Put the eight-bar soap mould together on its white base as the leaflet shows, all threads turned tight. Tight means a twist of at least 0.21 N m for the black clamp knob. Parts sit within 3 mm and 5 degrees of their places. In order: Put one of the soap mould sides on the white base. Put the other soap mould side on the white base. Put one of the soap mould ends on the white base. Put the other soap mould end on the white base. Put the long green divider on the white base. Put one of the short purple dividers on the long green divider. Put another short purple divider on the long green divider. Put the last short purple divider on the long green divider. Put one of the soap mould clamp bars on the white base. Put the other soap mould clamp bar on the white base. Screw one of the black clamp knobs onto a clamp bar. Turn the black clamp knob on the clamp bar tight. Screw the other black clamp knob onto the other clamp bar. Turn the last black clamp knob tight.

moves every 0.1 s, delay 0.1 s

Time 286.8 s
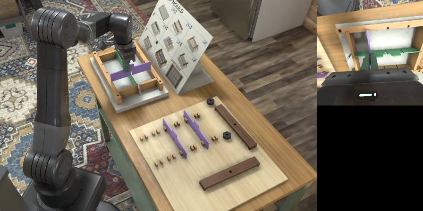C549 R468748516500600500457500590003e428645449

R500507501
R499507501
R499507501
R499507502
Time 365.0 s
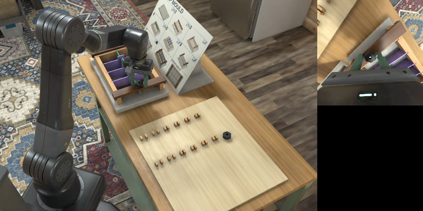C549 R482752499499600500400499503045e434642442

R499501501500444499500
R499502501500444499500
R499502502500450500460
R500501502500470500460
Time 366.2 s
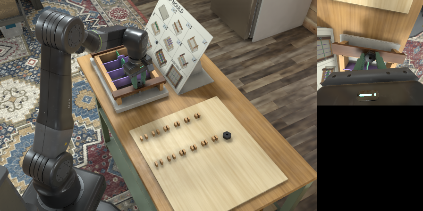C549 R482752499500600500412500452032e434642442

R500502502499558500500
R500502502499558500500
R500502502500558500500
R500502502500559500500
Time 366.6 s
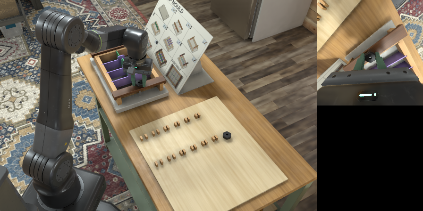C549 R482752499500600500406500535032e434642442

R500502502500559500500
R500502502499558500500
R500502502499558500500
R500502502500559499500
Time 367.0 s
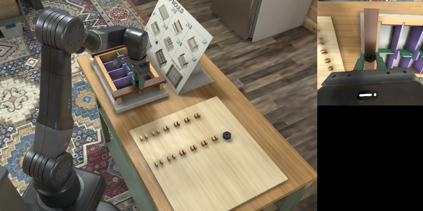C549 R482752499499600500466500594032e434642442

R500502502499559499500
R500502502499558499500
R500502502499556500500
R500502502499547500500
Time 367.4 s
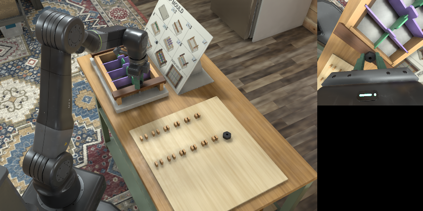C549 R482752499500600500549500587032e434642442

R500502502499538500500
R500502502499535500500
R500502502499535500500
R500502502500535500500
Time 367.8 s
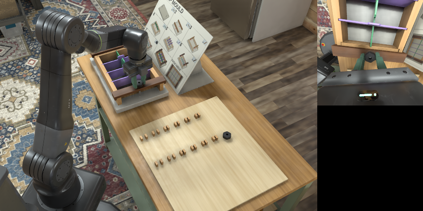C549 R482752499500600500587500550032e434642442

R500502502500534500500
R500502502500534500500
R500502502499532500500
R500502501499520500500
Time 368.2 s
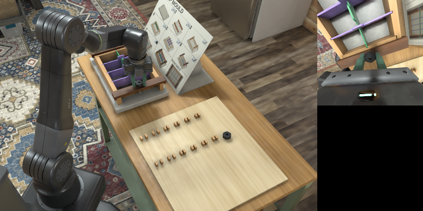C549 R482752499499600500600501504032e434642442

hold
hold
R500501501500502500500
hold
hold
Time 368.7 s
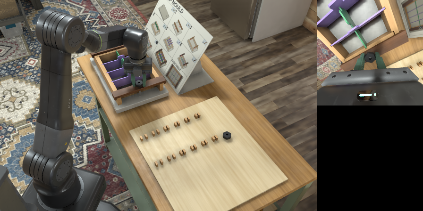C549 R482752499499600500600501499031e434642442

hold
R500501501500501499517
hold
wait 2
R499499501
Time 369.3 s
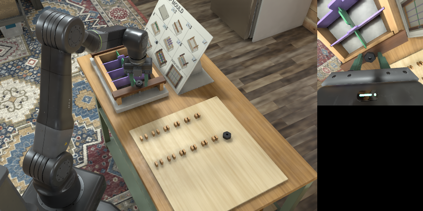C549 R482752499500600500600500498048e434642442

R500490501
R505481498500499500500
R521479488500496500500
R538483478500491500503
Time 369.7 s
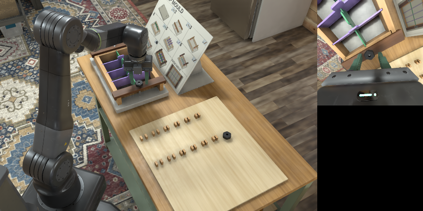C549 R484746498500600500600500499048e434641438

R549491472500480500500
R552497470500469500500
R552501469499461500500
R551502470499457500500
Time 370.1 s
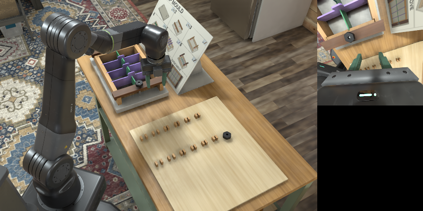C549 R506742485499600500594500534051e444642434

R550502470499455499500
R550501470500455499500
R550501470500455500500
R550501470500455500500
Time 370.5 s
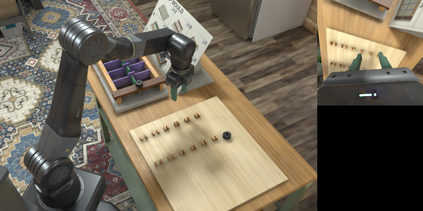C549 R528742471500600500553500585051e456645432

R550502470500455499500
R550502470499456499500
R552505470499460499500
R551511470500467500500
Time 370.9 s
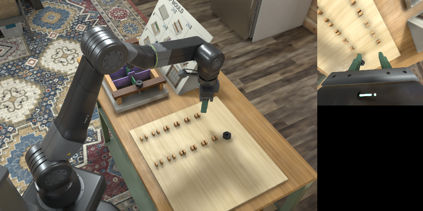C549 R550743457500600500489500599051e470652430

R544524473500478500500
R534536479500488499500
R520539489499495499500
R508534497
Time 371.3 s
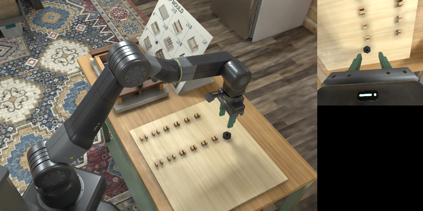C549 R568754446499600500461499592051e483663429

R501523501
R499514501
R499507501
hold
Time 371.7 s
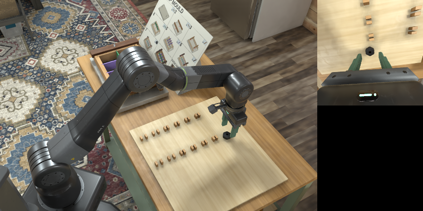C549 R569762446500600500461500592051e485665429

hold
hold
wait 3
R498507501500501500500
R498514500500502500500
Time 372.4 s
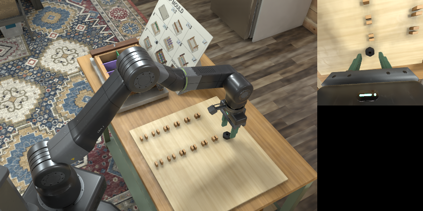C549 R569764446500600500462500592051e486666430

R498518500
R499517501
R499513501
R499508501
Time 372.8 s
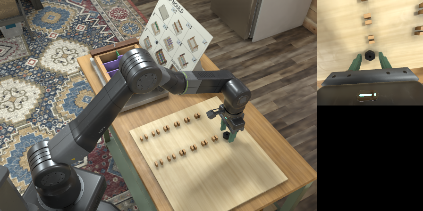C549 R569770445500600500463500593051e487668430

R499504501
hold
R500501501500500500460
R500501501500500500460
R499501501500500500460
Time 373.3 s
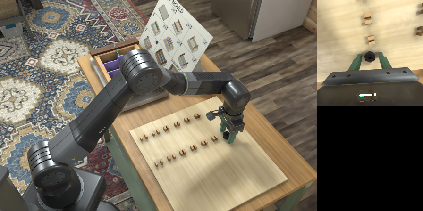C549 R569771445500600500463500593051e488668430

hold
R499501501500500500460
R499501501500500500468
hold
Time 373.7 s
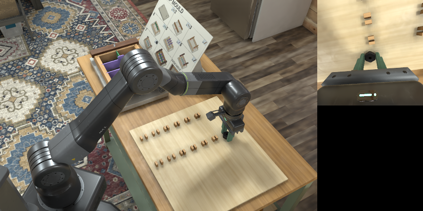C549 R568771445500600500463500593032e488668430

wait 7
R499488501
R499474502
R496457505500498499500
R490448510500494500500
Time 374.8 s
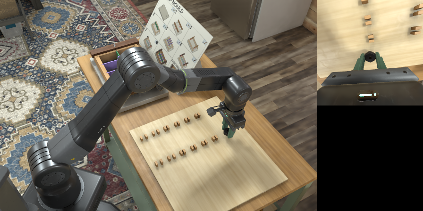C549 R568760446500600500462500592032e484664429

R478449522499487500500
R467460534499479500500
R458478544500470500500
R454492547500462501500
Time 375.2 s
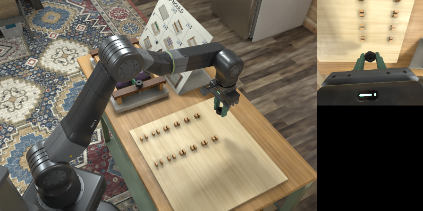C549 R555742459501600500435500576032e471654432

R455500547500456501500
R458501544500454500500
R459502542500453500500
R459501542500453500500
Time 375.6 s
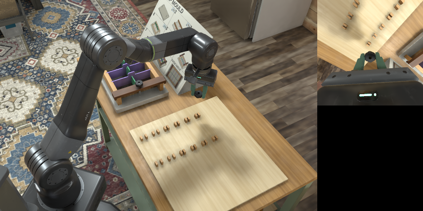C549 R536742478501600500402501518032e460650438

R459501542500453501500
R459502542500453501500
R459502542500453500500
R459501542500453500500
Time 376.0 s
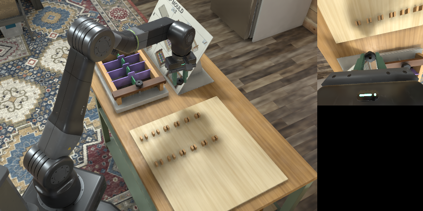C549 R519742496500600500414500449032e451649444

R459501542500453500500
R459502542500453501500
R459502542500453501500
R460502542500453500500
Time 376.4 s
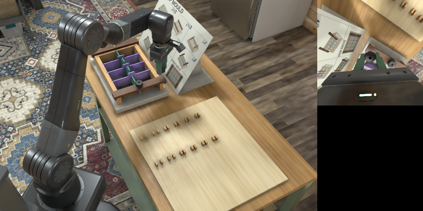C549 R501742514500600499468499405032e444651452

R460501542501452500500
R459501542501452501500
R458502543500453501500
R457502545500454500500
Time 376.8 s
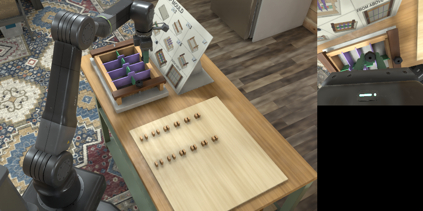C549 R483742532500600500539500408032e436654461

R455502547500457500500
R453502548500462500500
R453502549500471500500
R454502547501479501500
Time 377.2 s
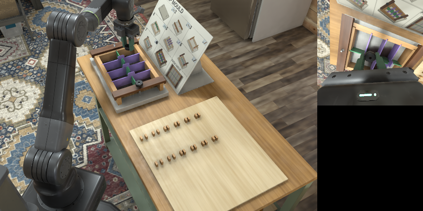C549 R464742552501600499582499443032e428663473

R462506540501488501500
R472509530500495500500
R484511518
R492510509
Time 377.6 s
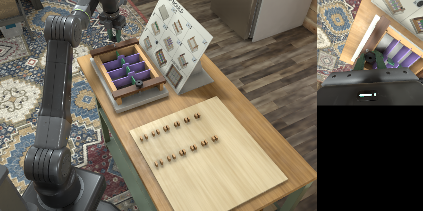C549 R451745565500600499588499453032e422672481

hold
R499503502
hold
hold
hold
